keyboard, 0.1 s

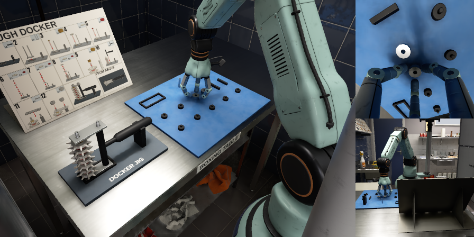R 91 564 815, 0 100 0, -18 1 -98, 33, tips 0 -25 146, 21 12 145, -21 12 145. Base. Camera 598, 3 65 76, 100 -4 0

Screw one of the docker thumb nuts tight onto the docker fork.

> f1 z4
